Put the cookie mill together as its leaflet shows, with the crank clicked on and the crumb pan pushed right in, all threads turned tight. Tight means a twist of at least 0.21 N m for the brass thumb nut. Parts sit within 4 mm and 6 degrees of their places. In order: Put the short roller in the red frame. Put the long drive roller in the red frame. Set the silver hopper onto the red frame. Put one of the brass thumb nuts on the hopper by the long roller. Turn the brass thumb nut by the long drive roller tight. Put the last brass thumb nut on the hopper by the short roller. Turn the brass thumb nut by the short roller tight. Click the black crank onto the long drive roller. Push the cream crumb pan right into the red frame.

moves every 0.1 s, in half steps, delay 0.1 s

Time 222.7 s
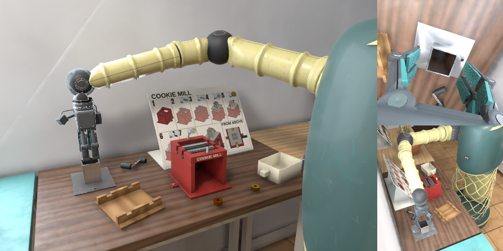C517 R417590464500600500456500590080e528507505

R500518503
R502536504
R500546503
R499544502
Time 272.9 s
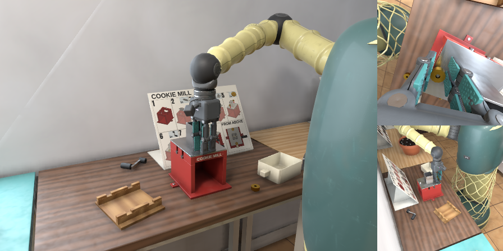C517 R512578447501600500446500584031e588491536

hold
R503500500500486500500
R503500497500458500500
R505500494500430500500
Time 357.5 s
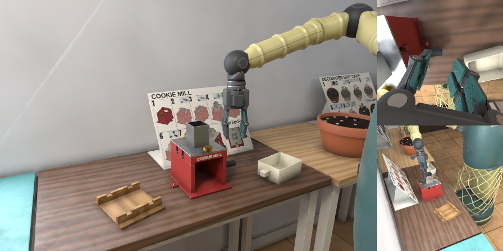C517 R540577476500599487600501509044e651485516

R521508479494442498500
R521510479493442496500
R521510479494442495500
R523512480494442495500
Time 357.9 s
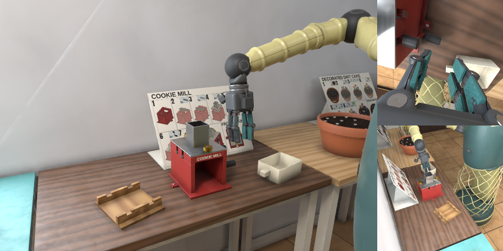C517 R546580472510598484583500556044e650490518

R521512479494442495500e482518505
R520512480497444495500e482516505
R520512480497444495500e479510503
R521514482497442495500e476508500
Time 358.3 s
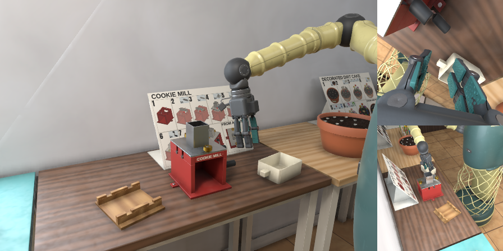C517 R551582468519597487555500584044e648493519

R521514482498442493500e472506499
R521516482499442492500e473504500
R519516482499442492500e469506499
R519516482499442492500
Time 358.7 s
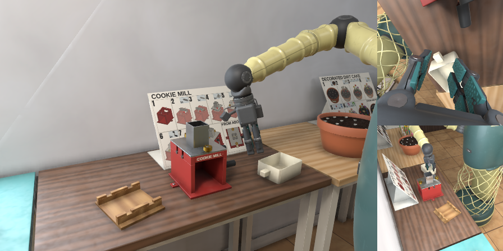C517 R555585464529596496512500599044e642494519

R517518483501442493500
R517520483502442494500
R516522488502444494500
R514524491504446493500e472510499
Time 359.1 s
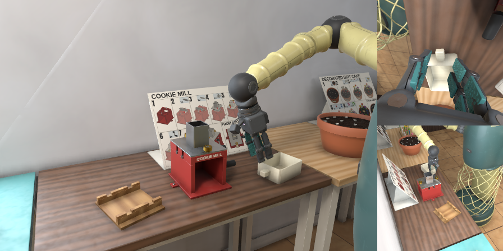C517 R559590460532594511468500595044e636495518

R509528492502454494500e474510499
R504528495503468497500e477512499
R500516497501484498500e487508499
hold
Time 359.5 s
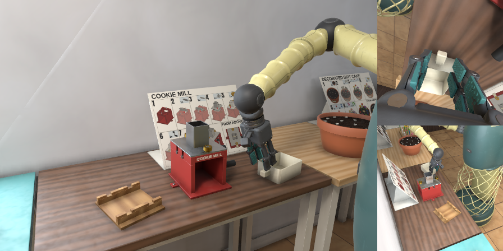C517 R561596459530593522441500581044e630497518

R500500500
hold
R500502500
R500516500
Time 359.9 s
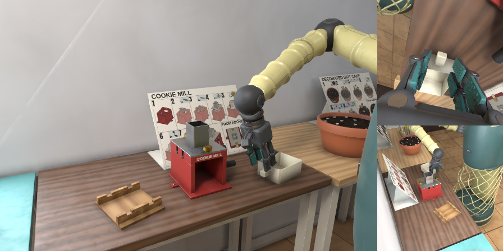C517 R561596459530593522440500580044e630497518

R500532500
R500542500
R500544500
R498534499
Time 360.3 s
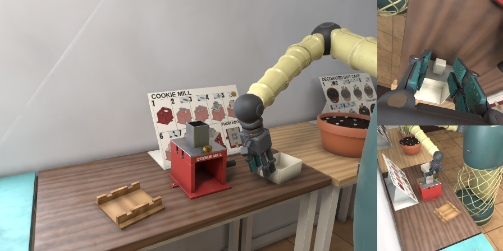C517 R561603459531593522441501580044e628500518

R500522497
R501512498
hold
hold
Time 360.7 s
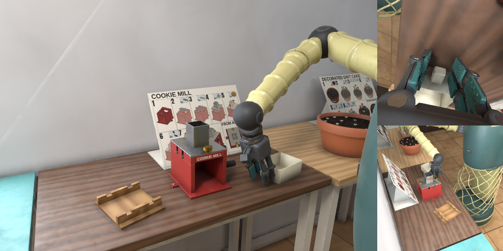C517 R561608459531593522441500580044e626503519

R498498499501498498486
hold
R498500499500500500500
hold
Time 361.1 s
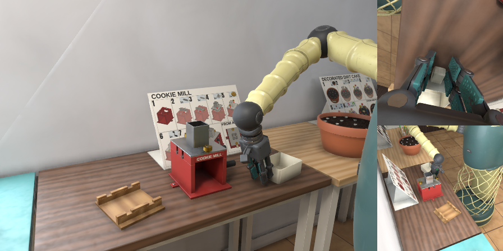C517 R561608459531592523440500580030e625503519

hold
R500500500500500500470
hold
hold
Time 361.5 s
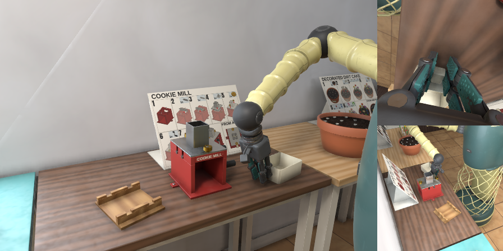C517 R561608459531592522440500580021e626503519

hold
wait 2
R502486489500494500500
R507474474500484500500e495488496
R505472449500470500500
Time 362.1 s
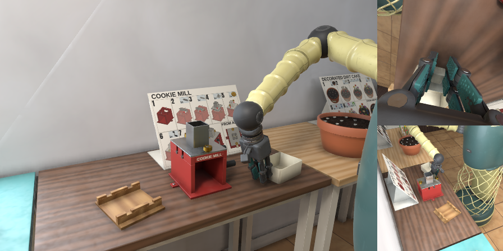C517 R561607458530593523439501579021e625503518

R501476426501458498500
R494480415501454498500
R490486411500454500500e417486470
R486490413500452500500e411492465
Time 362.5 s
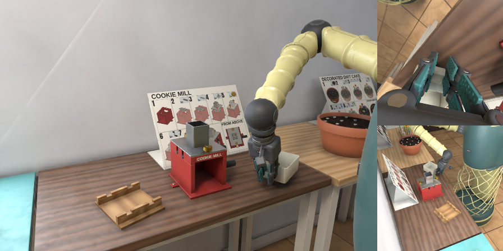C517 R561601441521592532416500554021e610497512

R482492415500452500500e410494461
R476494415500454500500
R473496415498454499500
R470498416498452499500
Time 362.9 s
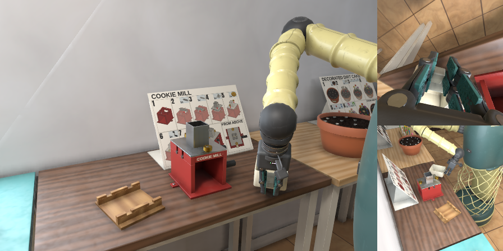C517 R558600425509592537403500525021e595496505

R466500417500452500500e414500443
R458502421500452500500e420506443
R451506428500452500500e430502447
R442508460499454502500e462500467
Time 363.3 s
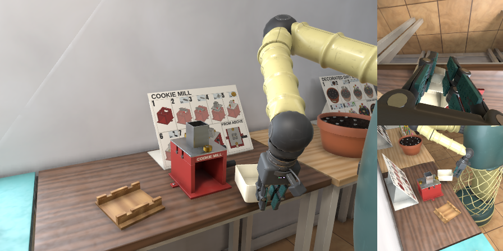C517 R550600407496593538401501488021e575496492

R437510493499458502500e494502495
R453510520499470502500e517504514
R472508532500484500500e524504521
R489504522
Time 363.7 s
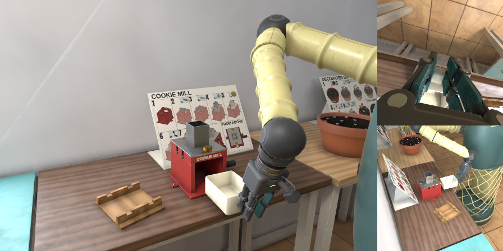C517 R538602403485593534409500458021e572496489

R496500507502500501500
hold
hold
R498502506
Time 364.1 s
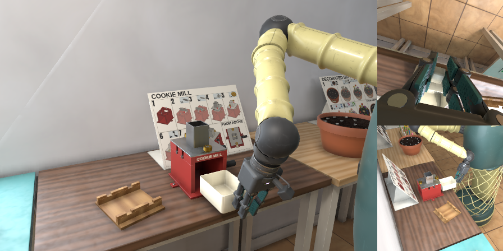C517 R537602405484593534410500456021e574496491

R494506513502500501500
R492506515
R491506513
R492504512502500501500
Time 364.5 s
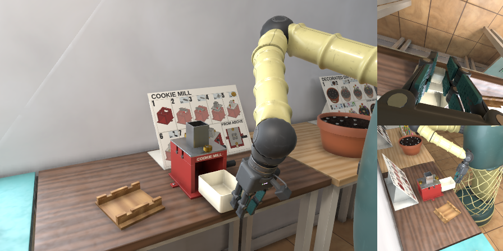C517 R536604408483593534410500456021e575497492

R494502513
R494500513
R494500510
R496500507
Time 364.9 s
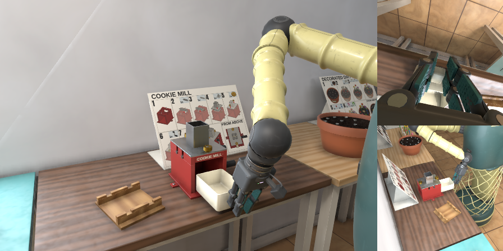C517 R534604411483592534410500456021e577497493

hold
hold
hold
hold
R491498516
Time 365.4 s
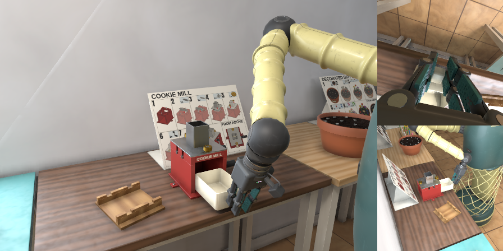C517 R533605411483592534410500456021e577497494

R484500534
R479502545e531504525
R475502553e534504525
R473500556e536500523
